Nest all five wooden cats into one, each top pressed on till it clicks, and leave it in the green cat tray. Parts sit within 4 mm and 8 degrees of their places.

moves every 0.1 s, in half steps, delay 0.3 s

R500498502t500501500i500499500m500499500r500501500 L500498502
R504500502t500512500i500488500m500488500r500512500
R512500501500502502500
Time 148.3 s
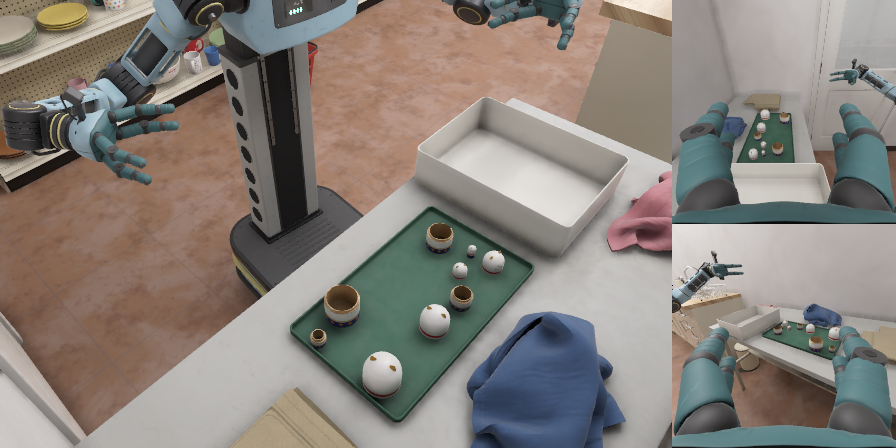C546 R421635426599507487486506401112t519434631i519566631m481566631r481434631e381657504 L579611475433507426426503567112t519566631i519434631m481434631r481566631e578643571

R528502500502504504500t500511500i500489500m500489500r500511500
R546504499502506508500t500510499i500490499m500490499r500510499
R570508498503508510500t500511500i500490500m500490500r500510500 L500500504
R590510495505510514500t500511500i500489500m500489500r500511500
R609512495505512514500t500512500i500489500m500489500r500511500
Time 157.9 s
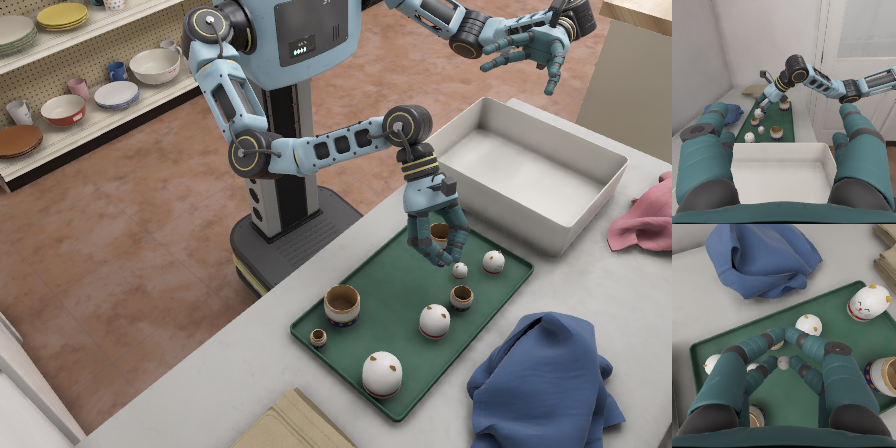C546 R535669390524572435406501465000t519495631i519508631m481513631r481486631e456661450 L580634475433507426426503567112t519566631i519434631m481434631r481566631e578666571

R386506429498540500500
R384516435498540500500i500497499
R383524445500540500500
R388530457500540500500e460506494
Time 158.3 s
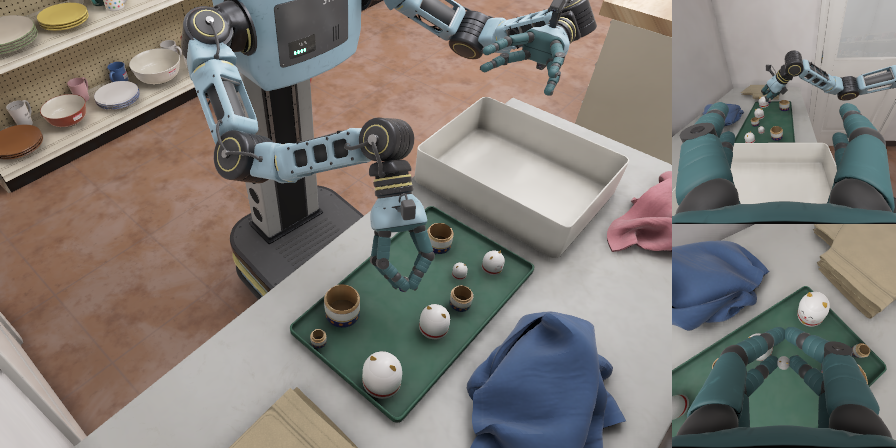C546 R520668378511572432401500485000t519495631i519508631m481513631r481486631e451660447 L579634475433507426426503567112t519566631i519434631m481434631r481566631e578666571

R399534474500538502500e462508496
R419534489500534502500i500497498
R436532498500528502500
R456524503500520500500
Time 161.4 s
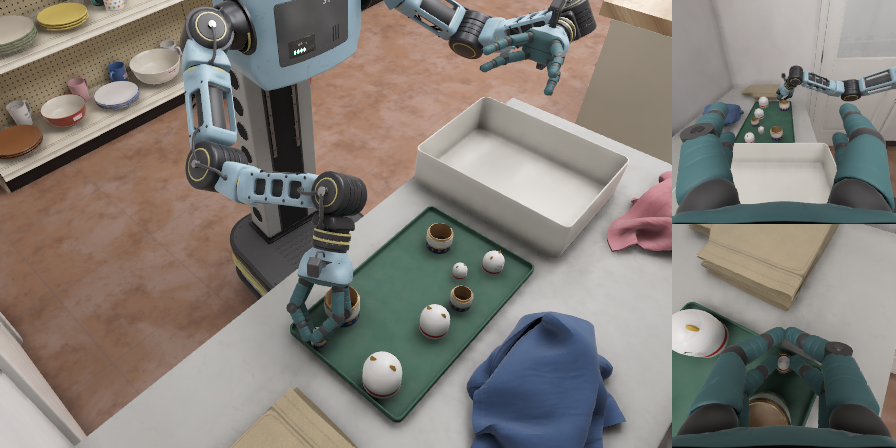C546 R486684367481572433404500527000t519493630i519508630m481513631r481486631e437666447 L579634475433507426426503567112t519566631i519434631m481434631r481566631e578666571

Rm500506500r500495500
Rm500502500
hold
hold
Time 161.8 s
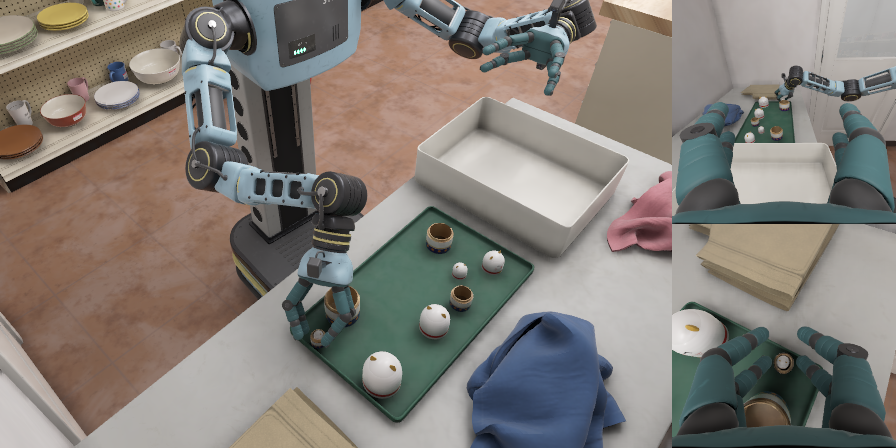C546 R486684367481572433404500527031t519476631i519523631m481524631r481476631e437666447 L579634475433507426426503567112t519566631i519434631m481434631r481566631e578666571

hold
R500490502500498500500
R504480504500494500500
R513464509500488500500
R529452518500480500500
R554448531500476500500
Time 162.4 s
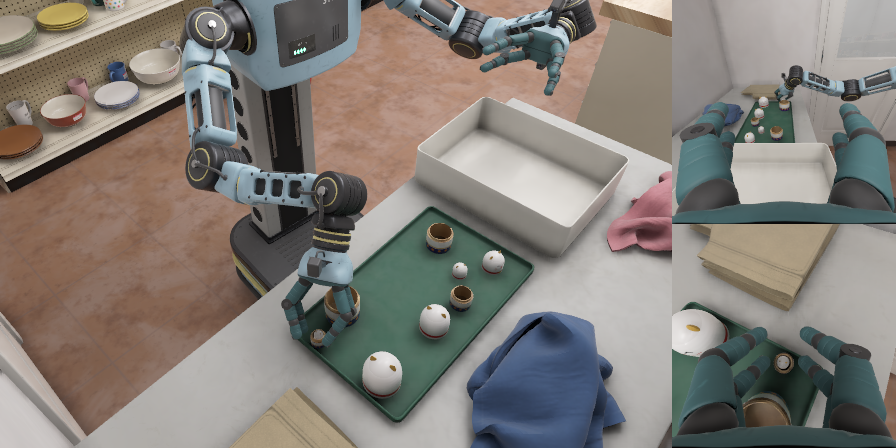C546 R486683367482572433404500527033t519475631i519524631m481524631r481476631e437666447 L579634475433507426426503567112t519566631i519434631m481434631r481566631e578666571

R577452545500472500500e530488498
R599464556500472500500e544488503
R608476563500472500500e552492507
R614488565500474500500e559494514
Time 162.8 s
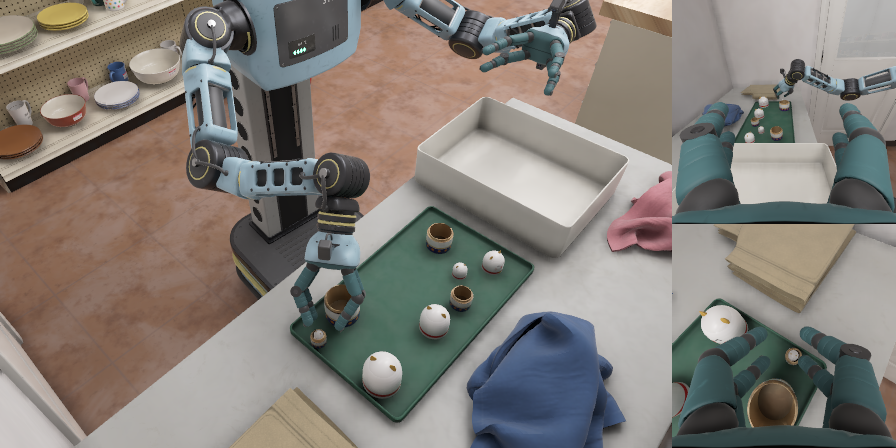C546 R494675371490572431401500514033t519475631i519524631m481524631r481476631e439665446 L579634475433507426426503567112t519566631i519434631m481434631r481566631e578666571

R616498567500474500500e563496518 L498500502
R616504567500474498500e565494520
R616510567500476498500e565494524
R614514567500476498500e565492526
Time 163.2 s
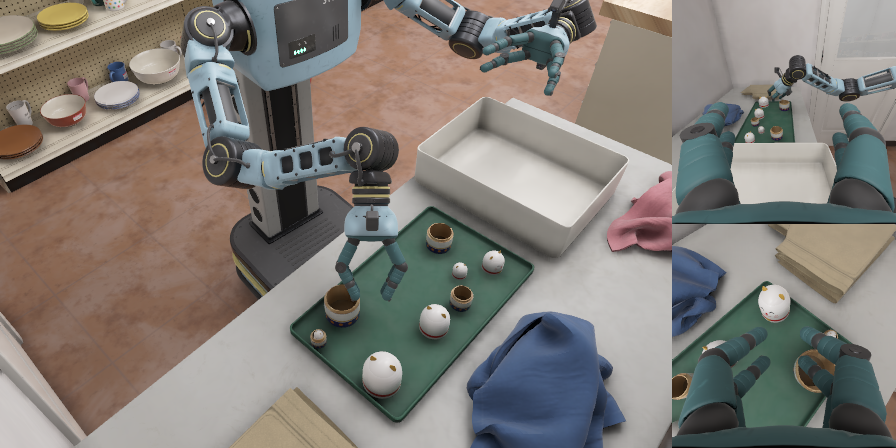C546 R513672381501572431400499498033t519475631i519524631m481524631r481476631e448663448 L579634475433507426426503567112t519566631i519434631m481434631r481566631e578666571

R612518565500474500500
R603520560500474500500
R593520554500476498500
R575518545500478498500
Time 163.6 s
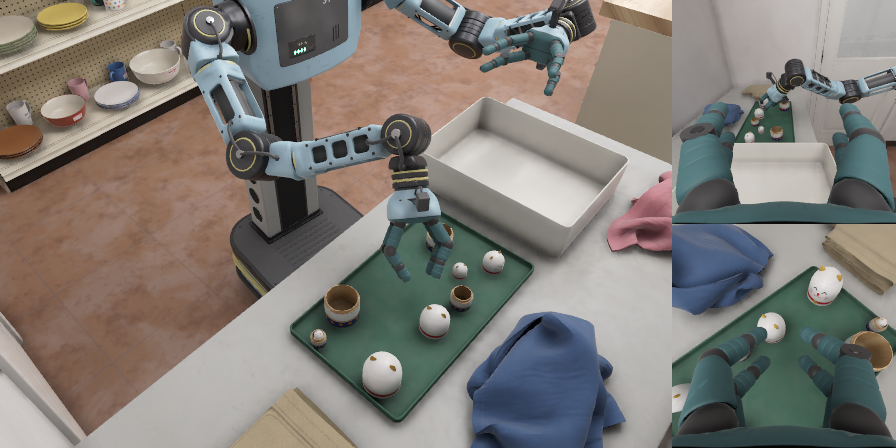C546 R533675392510572431401499485033t519475631i519524631m481524631r481476631e459662452 L579634475433507426426503567112t519566631i519434631m481434631r481566631e578666571

R560516536500480498500
R541512525500484498500
R523510515500488498500
hold
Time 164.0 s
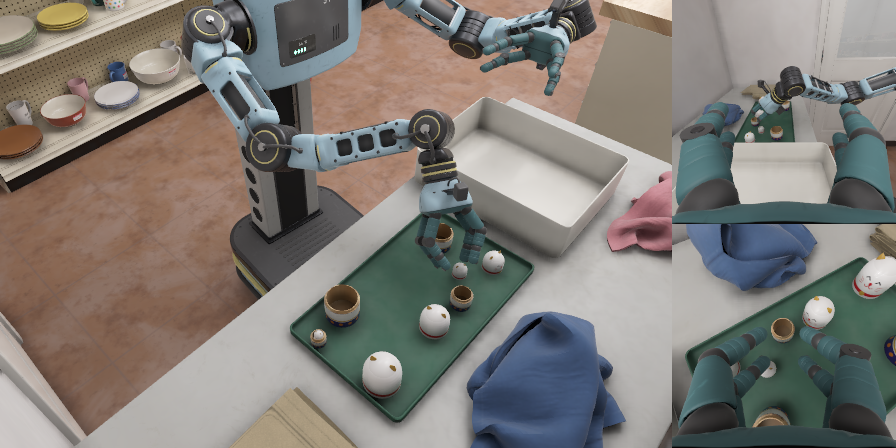C546 R547678400519572433404500472033t519475631i519524631m481524631r481476631e466661456 L580634475433507426426503567112t519566631i519434631m481434631r481566631e578666571

R502502502500496500500
hold
hold
hold
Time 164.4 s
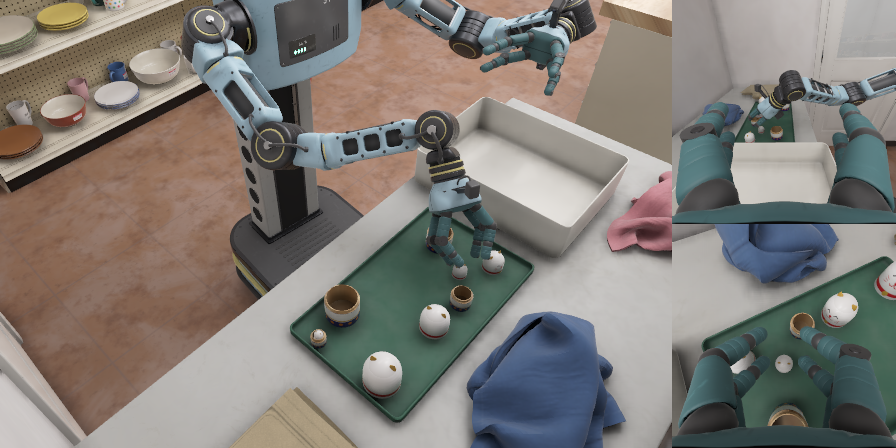C546 R551679402523572434406500467033t519475631i519524631m481524631r481476631e467662457 L580634475433507426426503567112t519566631i519434631m481434631r481566631e578666571

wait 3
R496500500
hold
hold
R496502500500496500500
R496506500500492500500
R496518500500490500500
R498528502500490498500
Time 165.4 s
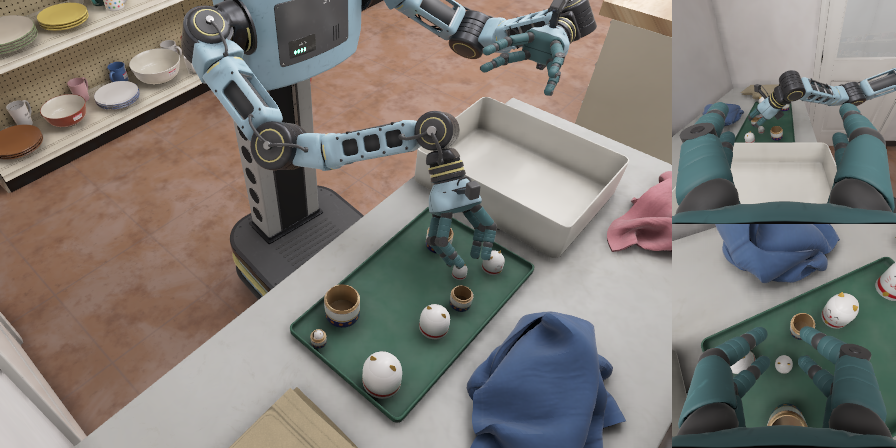C546 R551680401523572435406500466033t519475631i519524631m481524631r481476631e467662457 L580634475433507426426503567112t519566631i519434631m481434631r481566631e578666571

R498536502
R498538500500496500500e490510499
R498532500
R498522500
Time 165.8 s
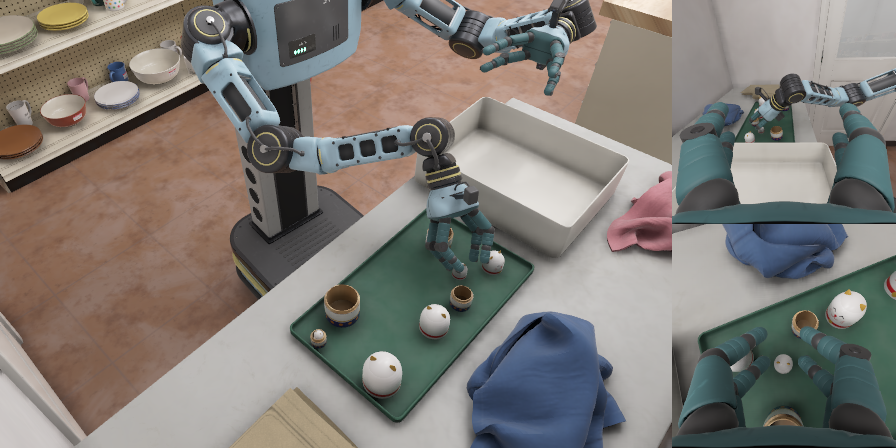C546 R551683401526572436408500462033t519475631i519524631m481524631r481476631e465664457 L579634475433507426426503567112t519566631i519434631m481434631r481566631e578666571

hold
hold
hold
hold
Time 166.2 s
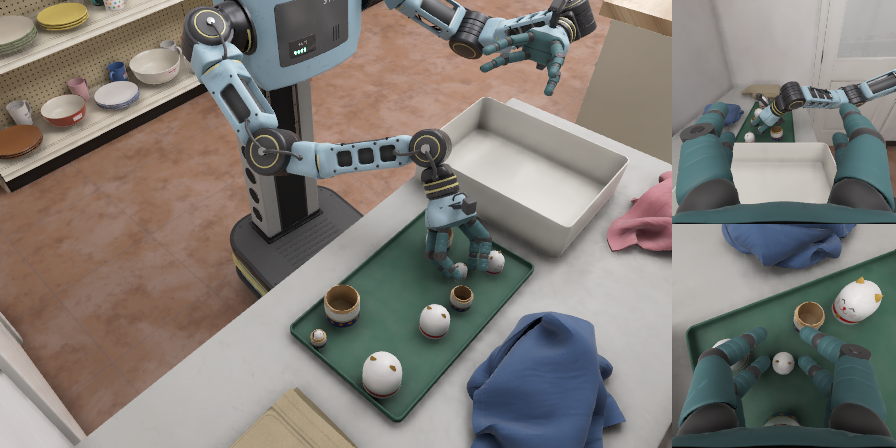C546 R551688401527572436408500461033t519475631i519524631m481524631r481476631e464665457 L580634475433507426426503567112t519566631i519434631m481434631r481566631e578666571

Rt500505500i500494500m500494500r500505500
hold
Rt500505500i500494500r500505500
Rt500505500i500495500m500495500r500505500
Rt500504499i500494498m500494498r500506498
Rt500508497i500487495m500486495r500513495
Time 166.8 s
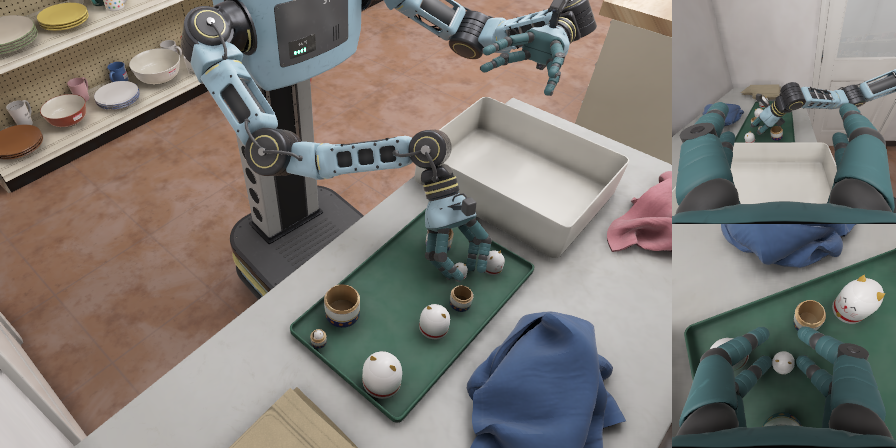C546 R551689401527572436408500461025t519479631i519520631m481520631r481479631e464665457 L580634475433507426426503567112t519566631i519434631m481434631r481566631e578666571

Rt500511495i500481491m500479491r500520491
Rt500508496i500486493m500482492r500518492
R496494500500498498500t500503498i500494497m500483493r500517493
R496486500500496498500t500498501i500503501m500488495r500512496
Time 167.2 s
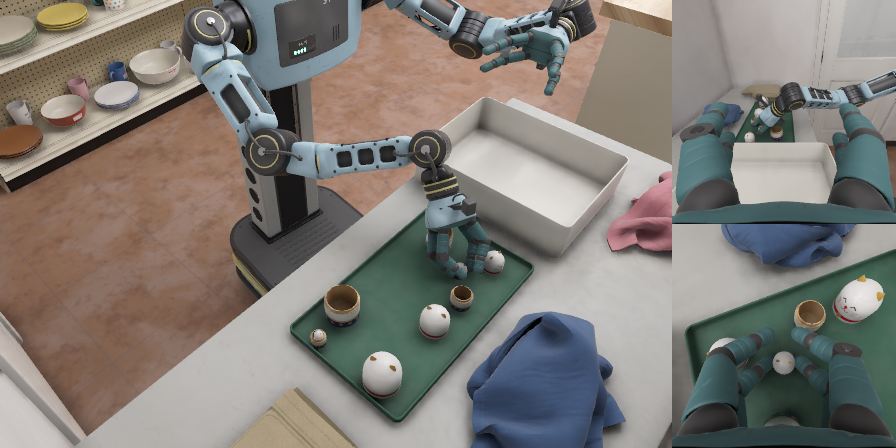C546 R551689401527572436408500461013t519484630i519514630m481518631r481481631e464665457 L580634475433507426426503567112t519566631i519434631m481434631r481566631e578666571

R490474495500490500500t500492503i500511505m500497499r500503499
R483458491500482500500t500493503m500496499
R465442476500474500500t500498500i500503501m500490496r500509497
R444430461500466500500t500507497i500491496m500483493r500517494
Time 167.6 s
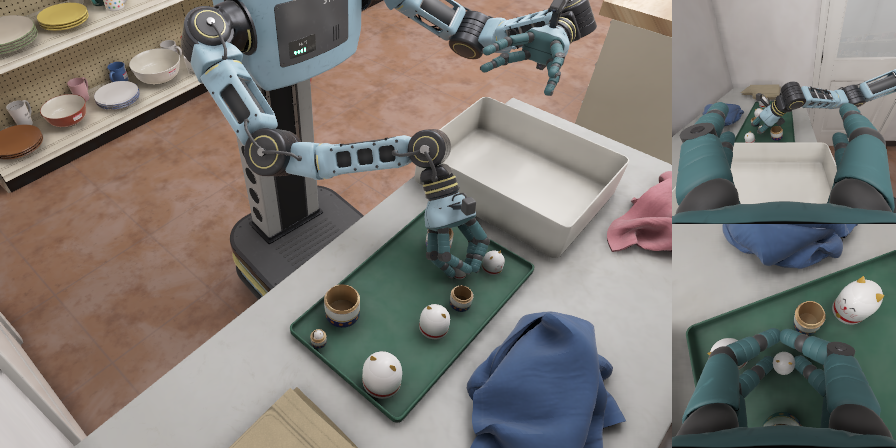C546 R551687401528572437409500459000t519489628i519505626m481518631r481482630e463665457 L580634475433507426426503567112t519566631i519434631m481434631r481566631e578666571

R421430443500462500500t500511496i500485493m500478491r500522491 L496498500
R404438434500462500500e409486454
R394450427500462500500t500504498i500493496r500521491
R388462425500464500500t500497501i500503501m500488496r500512496
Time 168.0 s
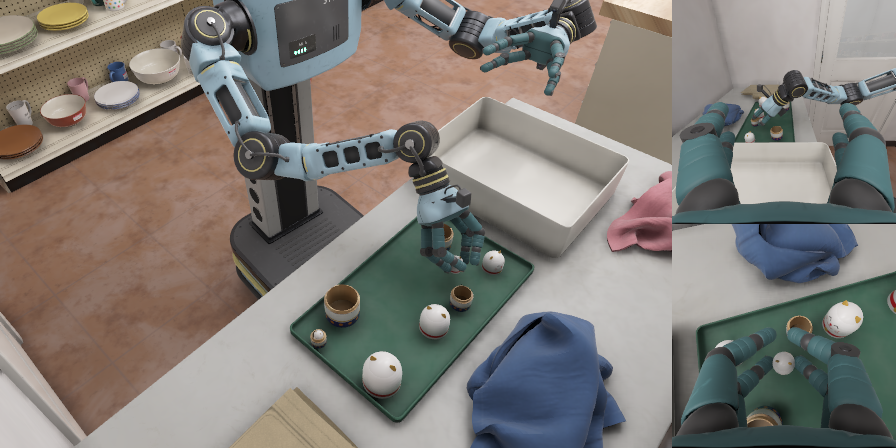C546 R545678397537572442416500446003t519488628i519507627m481518630r481481631e454665451 L580634475433507426426503567112t519566631i519434631m481434631r481566631e578666571

R384472425500466498500t500492503i500511504m500497499r500503499
R380484427500466498500
R378496428498466500500t500496501i500506502m500494498r500506498
R378506432498466500500t500504498i500495498m500486495r500514495
